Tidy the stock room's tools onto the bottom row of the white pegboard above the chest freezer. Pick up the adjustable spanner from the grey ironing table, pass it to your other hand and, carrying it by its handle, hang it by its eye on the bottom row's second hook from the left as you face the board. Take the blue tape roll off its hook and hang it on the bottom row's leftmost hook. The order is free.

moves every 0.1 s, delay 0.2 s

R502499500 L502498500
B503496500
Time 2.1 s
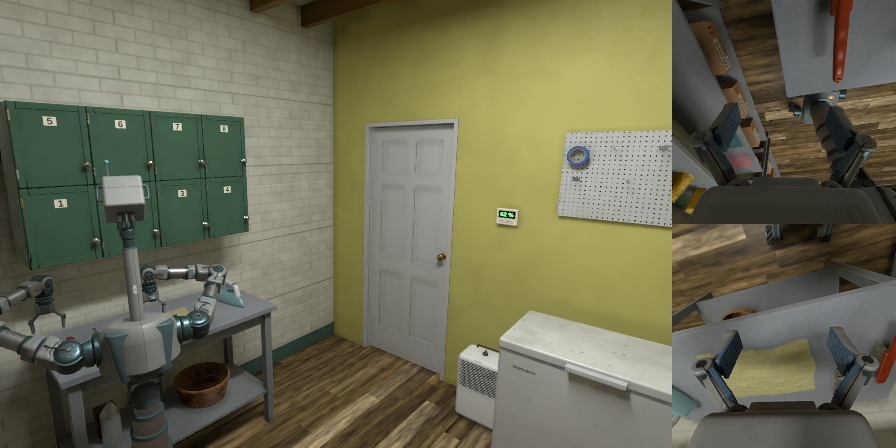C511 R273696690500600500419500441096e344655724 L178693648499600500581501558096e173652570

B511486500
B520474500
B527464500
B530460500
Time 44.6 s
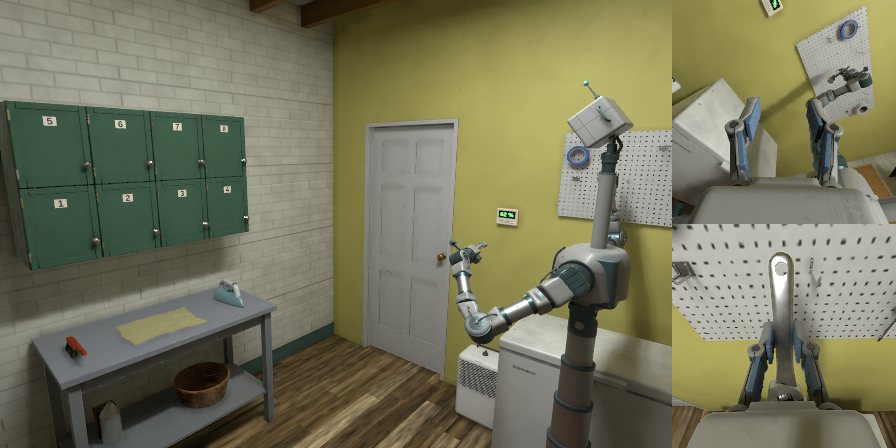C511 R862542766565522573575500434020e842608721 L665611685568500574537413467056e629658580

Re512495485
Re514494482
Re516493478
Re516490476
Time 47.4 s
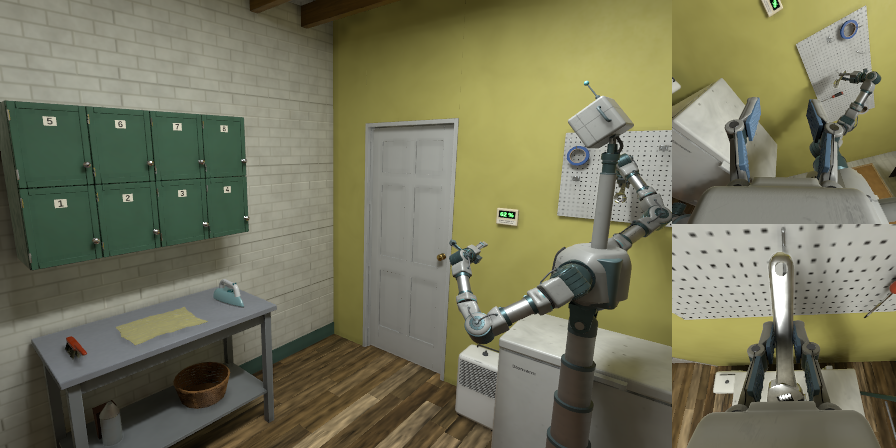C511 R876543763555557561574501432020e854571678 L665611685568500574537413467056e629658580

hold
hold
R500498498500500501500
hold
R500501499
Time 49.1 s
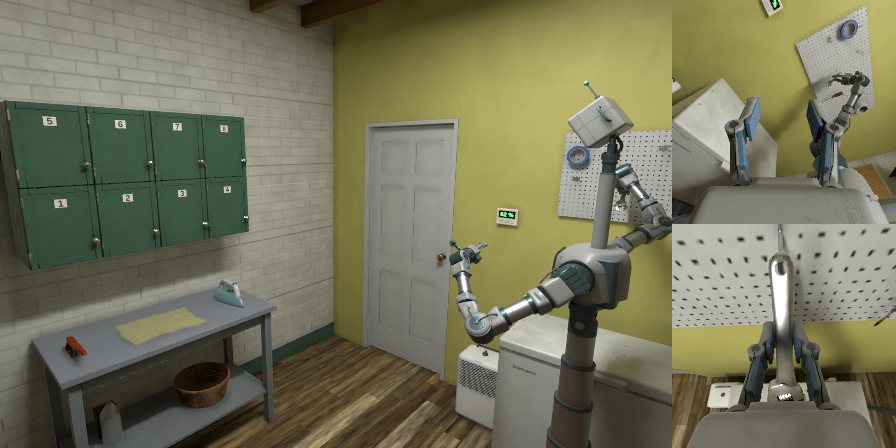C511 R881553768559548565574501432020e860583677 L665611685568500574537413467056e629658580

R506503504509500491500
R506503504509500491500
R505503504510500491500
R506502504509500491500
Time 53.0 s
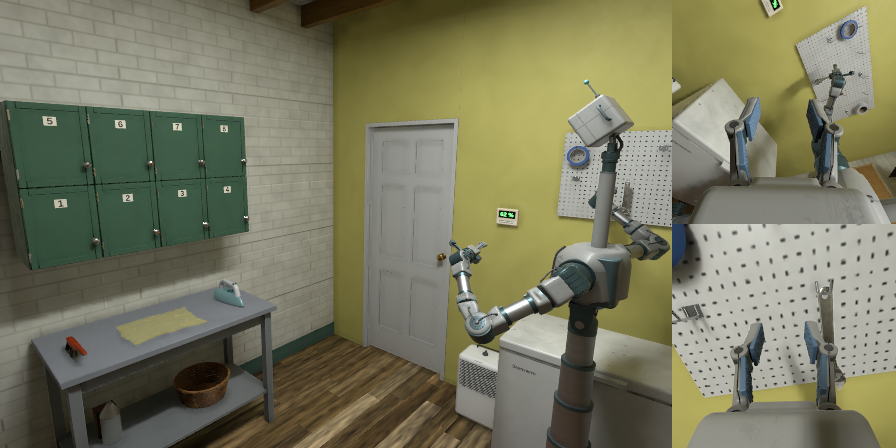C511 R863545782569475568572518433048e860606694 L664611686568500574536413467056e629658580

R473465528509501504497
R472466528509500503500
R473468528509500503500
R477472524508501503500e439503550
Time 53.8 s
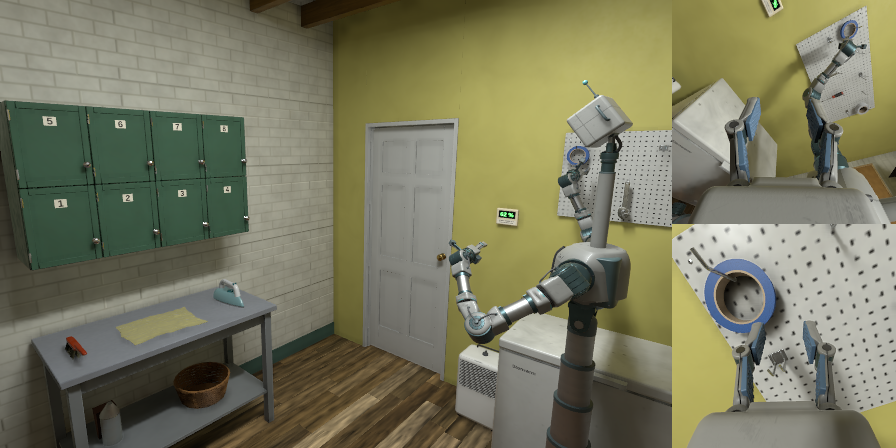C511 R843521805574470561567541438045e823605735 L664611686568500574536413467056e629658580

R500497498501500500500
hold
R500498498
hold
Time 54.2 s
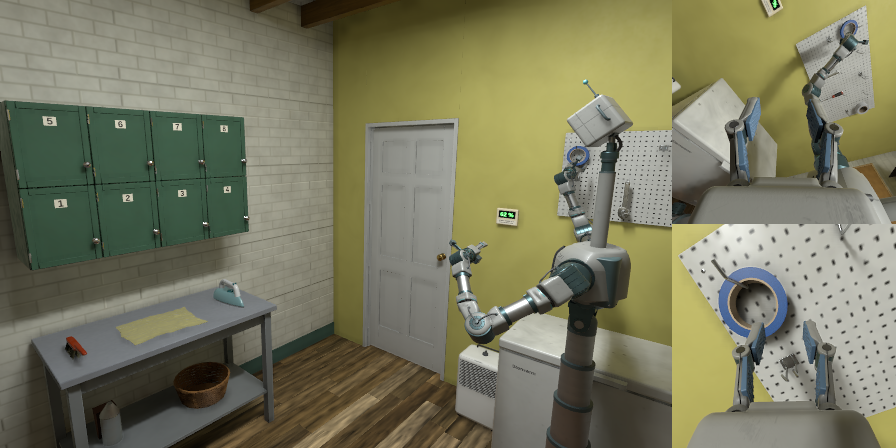C511 R841518807574469560567543439045e817603737 L665611685568500574537413467056e629658580

hold
R500497496
R500497496
hold
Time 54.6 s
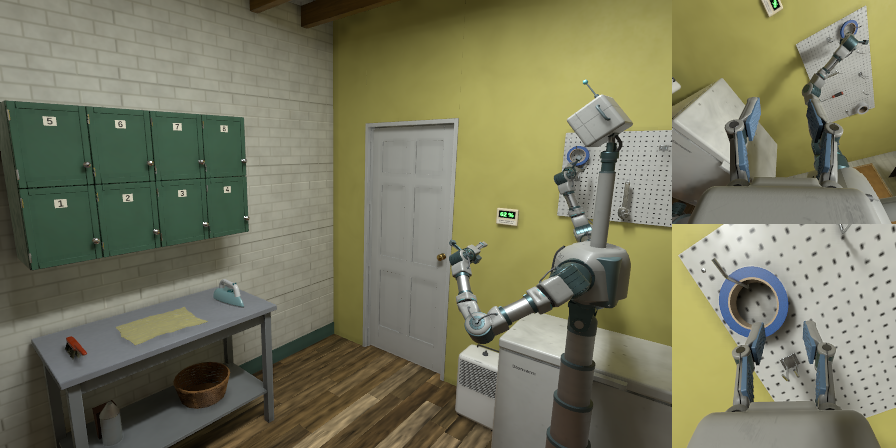C511 R841518807574469560567543439045e818603737 L664611685568500574537413467056e629658580

R500498497
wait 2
R504497500
R509495504
R516492510
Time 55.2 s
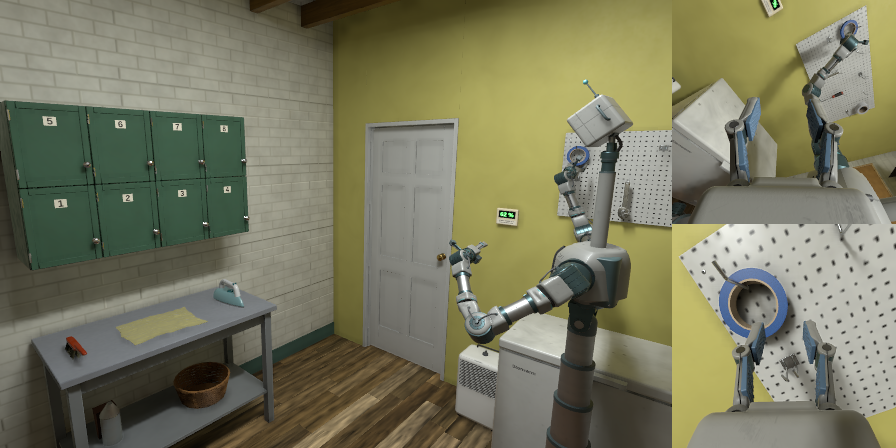C511 R841518806574469560567543439045e818603737 L664611685568500574537413467056e629658580

R521490515501499499500
R521490516
R520490514
R518490512
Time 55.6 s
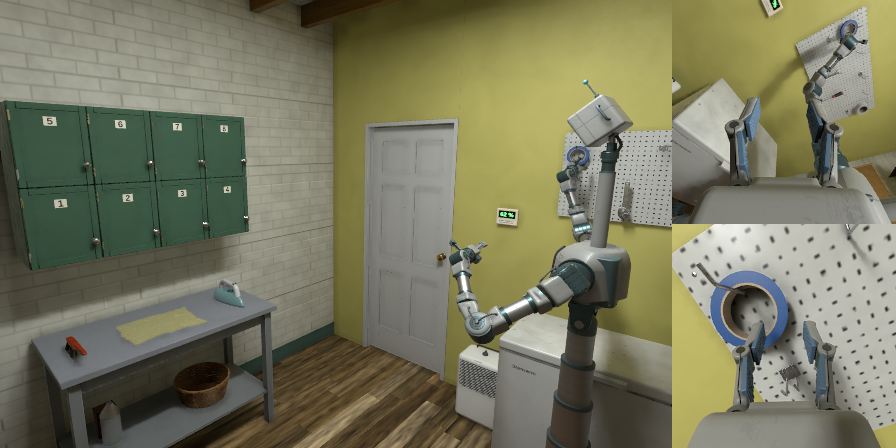C511 R849515813574469560567543439045e813599739 L664611685568500574537413467056e629658580

R516491511
R513492508
R509494504
R504496500
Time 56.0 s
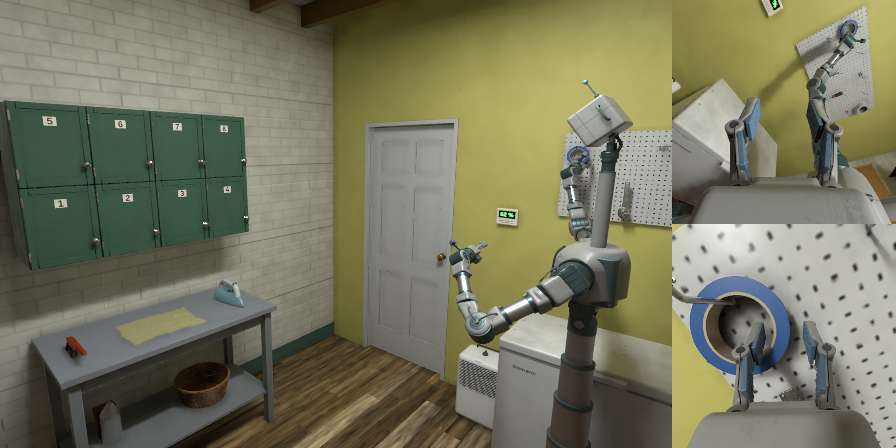C511 R857512820574468560567543440045e809591739 L665611685568500574537413467056e629658580

hold
R500498497
R500498497500500500460
R500498497500500500460
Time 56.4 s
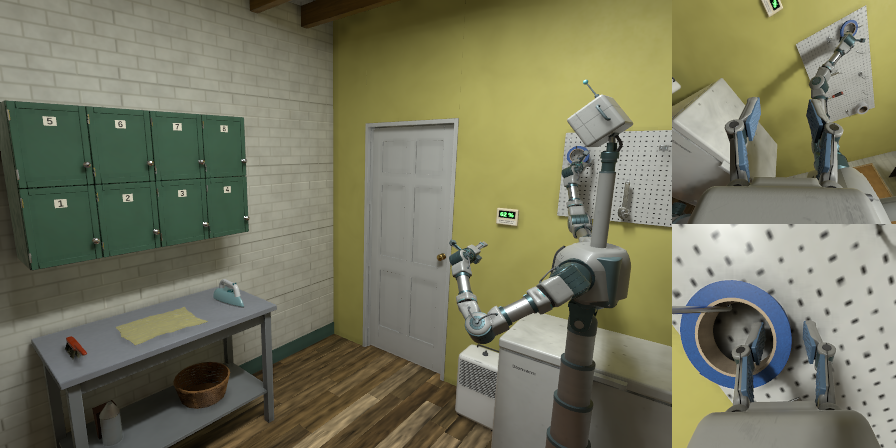C511 R858511821574468560567543440045e808590739 L664611685568500574537413467056e629658580

R500498497500500500460
R500498497500500500470
R500500498
hold
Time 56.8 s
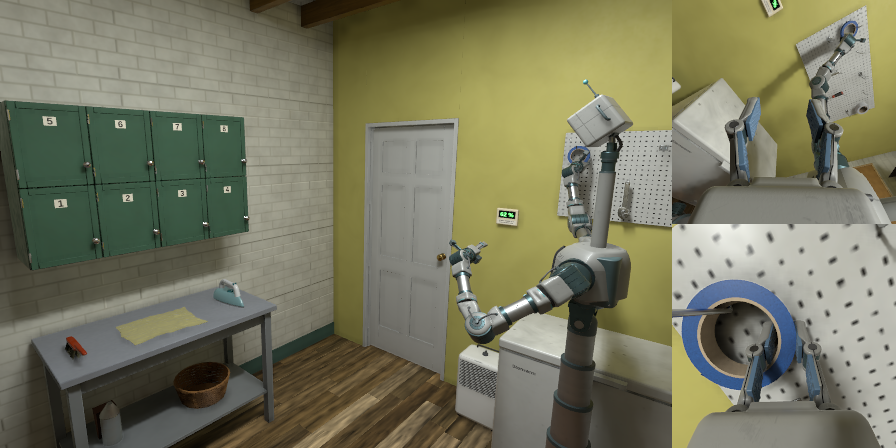C511 R858510821574468560567543440021e808590738 L664611685568500574537413467056e629658580

hold
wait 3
R500498499
R499493498
R496486494
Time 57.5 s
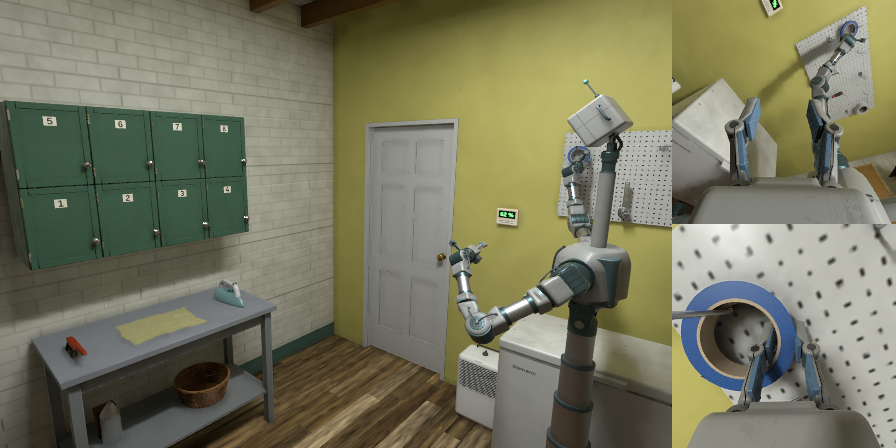C511 R858510820574468559567543440021e808589739 L664611685568500574537413467056e629658580

R492479488
R484480478
R474487468
R468496463
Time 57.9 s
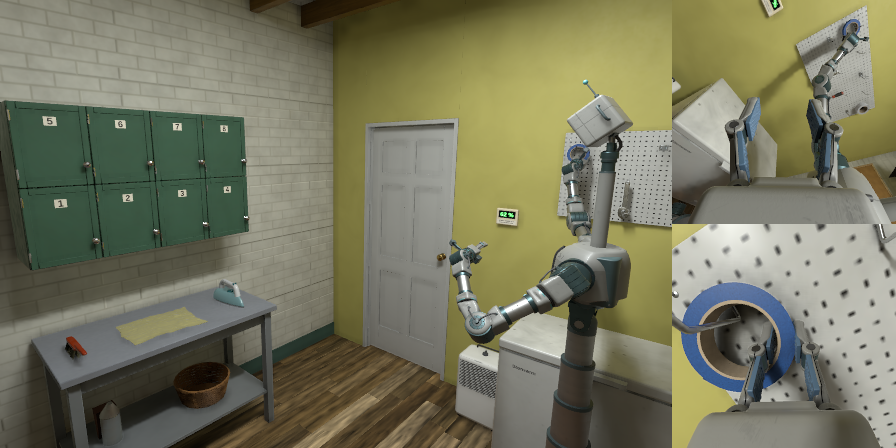C511 R857506820574469560567542439020e806585738 L665611686568500574537413467056e629658580

R467502461
R475516469
R488535484
R500548496
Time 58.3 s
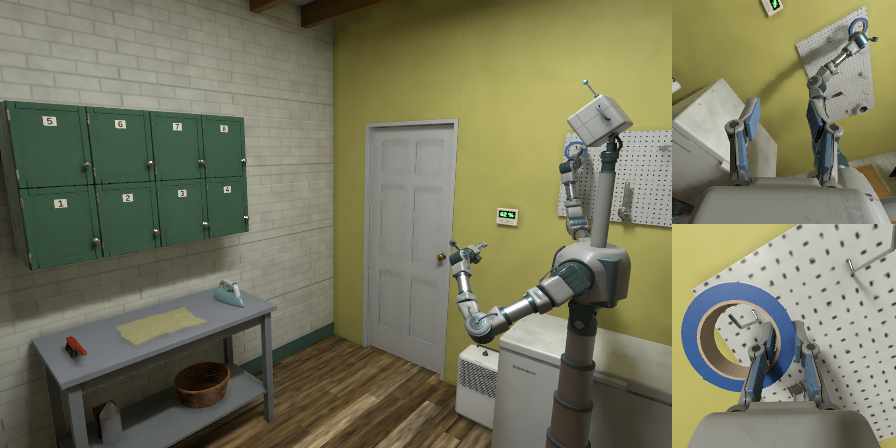C511 R842505803573468560568542440020e810597740 L664611685568500574537413467056e629658580

R507551501
R510550504
R512547507500500502500e547492463
R512542508e533491469
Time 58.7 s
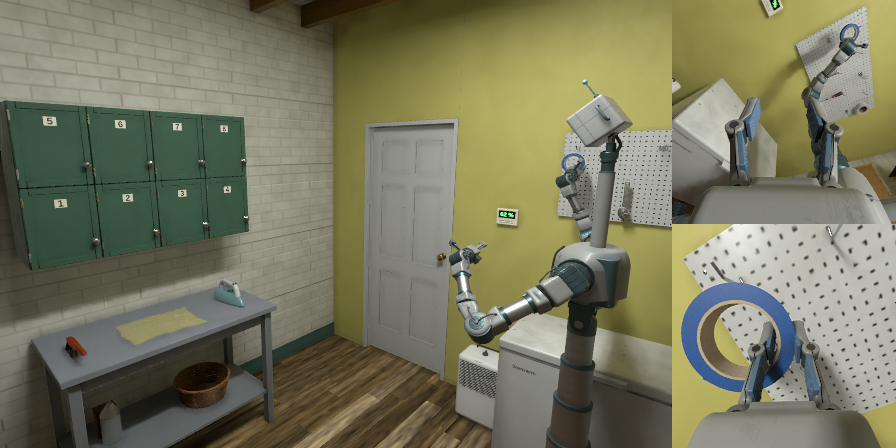C511 R841526803573467560568542440020e833607728 L664611685568500574537413467056e629658580

R511536507500500501500
R508526505
R505516503
R502508501
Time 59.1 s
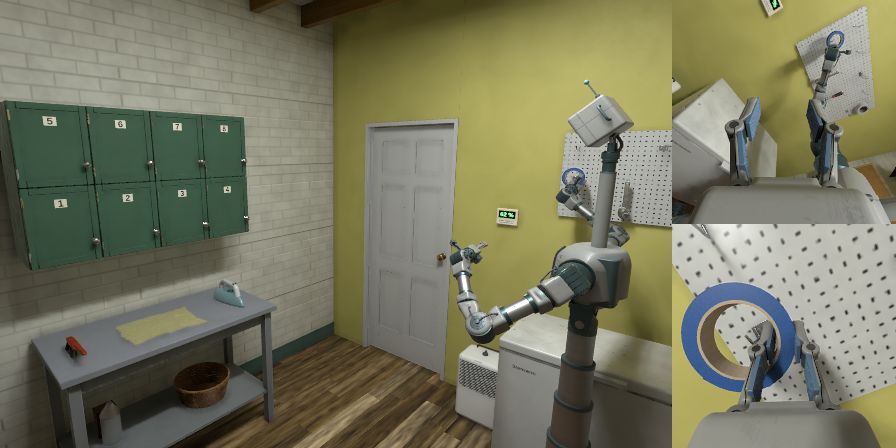C511 R846543807573468560568543440020e844603718 L665610685568500574537413467056e629658580

hold
hold
R500497497
hold
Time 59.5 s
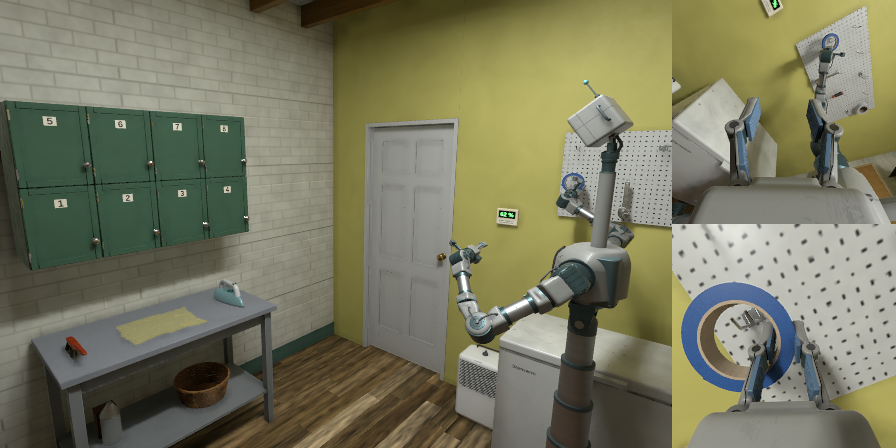C511 R847549809573468560568543440020e846602716 L664611685568500574537413467056e629658580

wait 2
R500497498
hold
R499498498
hold
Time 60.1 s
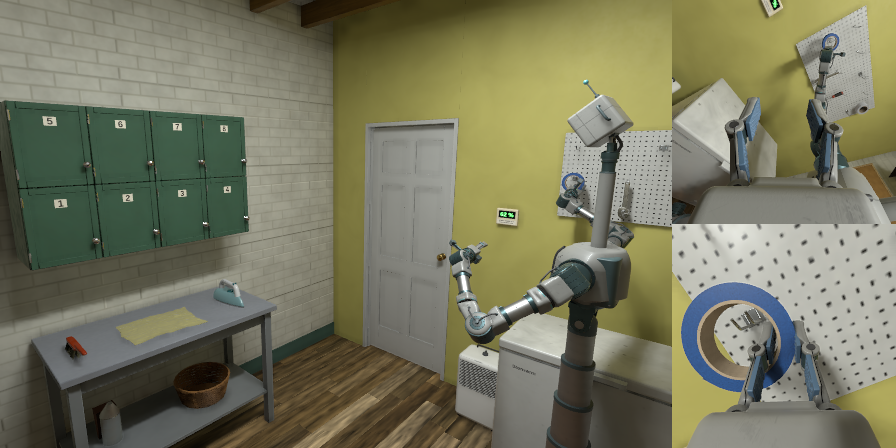C511 R847548809574468560567543440020e846602716 L665611685568500574537413467056e629658580

hold
R502497501
R505496505
R509497510
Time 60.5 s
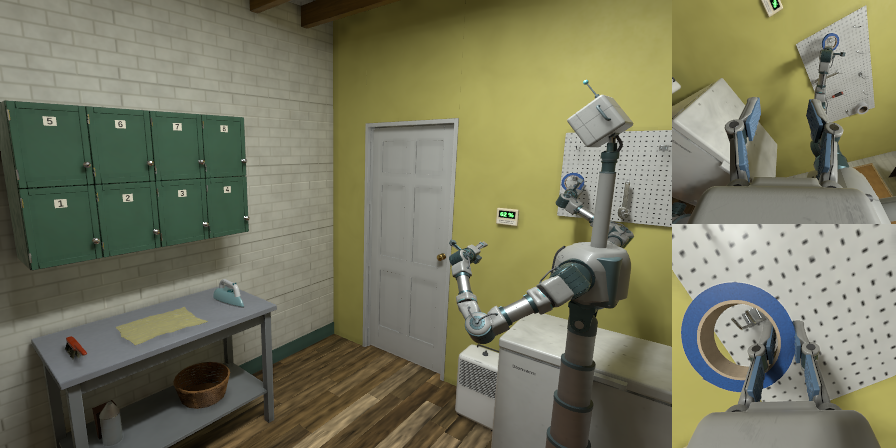C511 R847548809574468560567543440020e845603716 L664611685568500574537413467056e629658580

R513498515
R516497517
R517498516
R513502511
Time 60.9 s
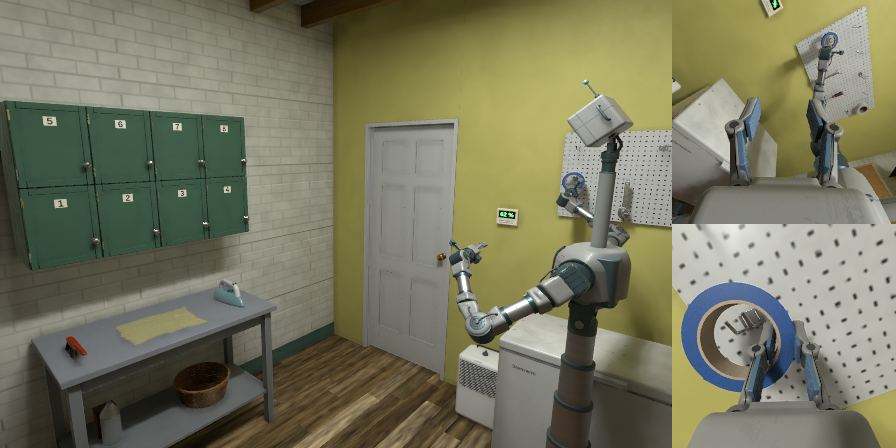C511 R852548815574468560567543440020e843604719 L664611685568500574537413467056e629658580

R508506506
R504508501
R502509498
R500509497
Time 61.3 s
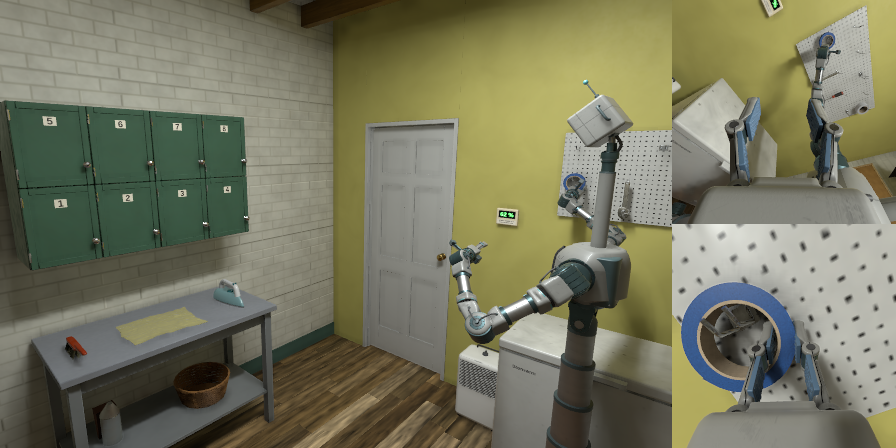C511 R857550821574468560567543440020e841605721 L665611685568500574537413467056e629658580

R500506497500500500526
R500503497
hold
hold
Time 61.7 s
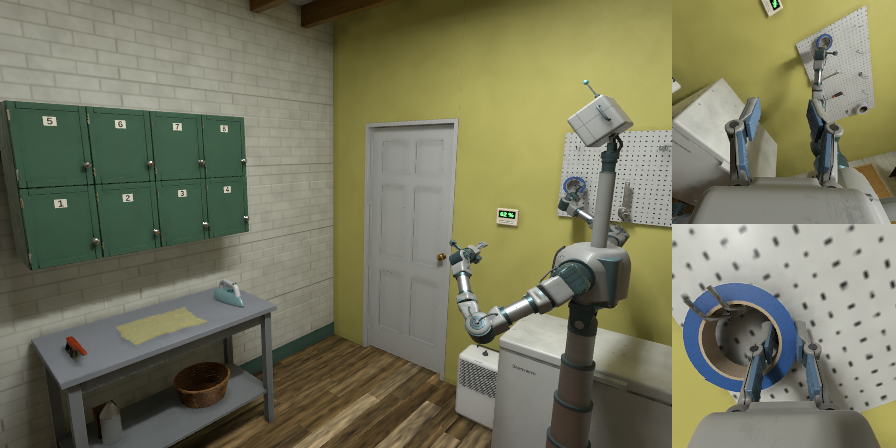C511 R857555821573468560568542440029e843604719 L665611685568500574537413467056e629658580

hold
hold
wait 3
R497499495
R493501492
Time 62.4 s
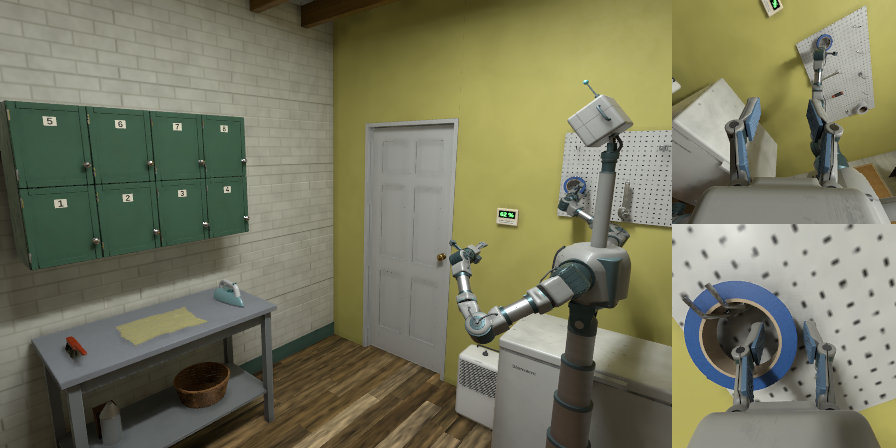C511 R857555821573468560568542440046e843604719 L664611685568500574537413467056e629658580

R488503488
R482505483
R475508478
R471510474
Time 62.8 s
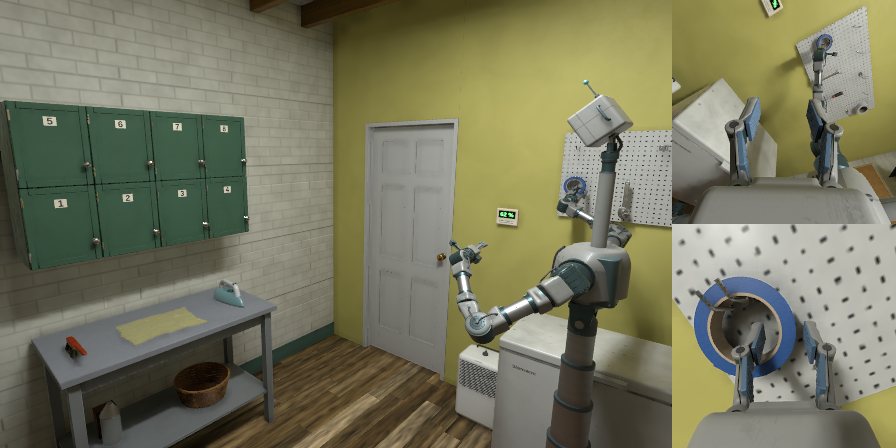C511 R851557817573468560568542440046e845602716 L665611685568500574537413467056e629658580

R468511473
R469511473
R473509477
R479507481e498506504
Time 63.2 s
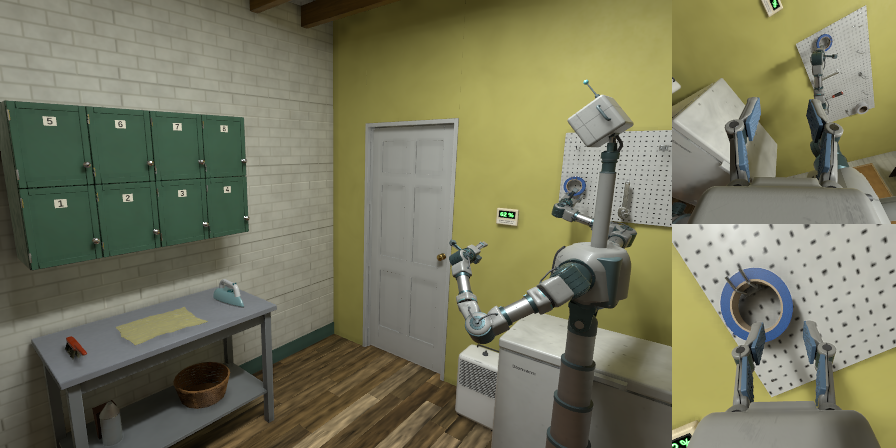C511 R840562807573468560568542440046e847601713 L664611685568500574537413467056e629658580

R486504487e497506505
R492501492e497502504
R497500495
hold
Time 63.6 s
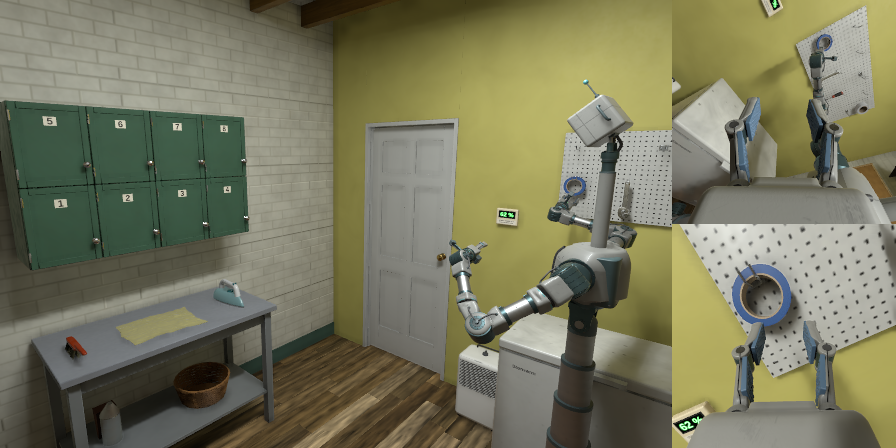C511 R832566800573468560568542440046e848602713 L664611685568500574537413467056e629658580

hold
hold
hold
hold
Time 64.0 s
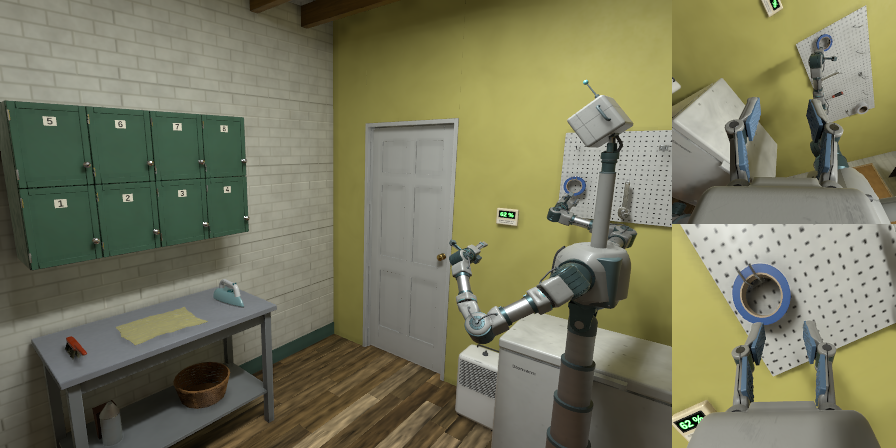C511 R831566800573468560568542440046e848601713 L665611685568500574537413467056e629658580

hold
hold
hold
hold
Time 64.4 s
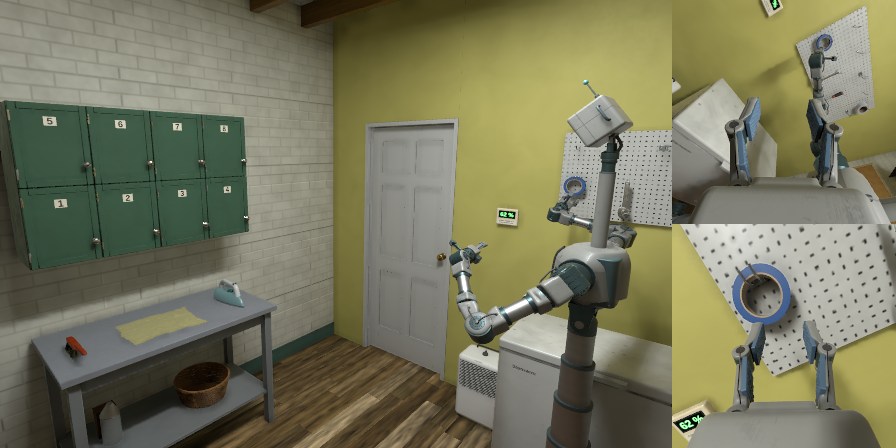C511 R831566800573468560568542440046e848602713 L664611685568500574537413467056e629658580

done
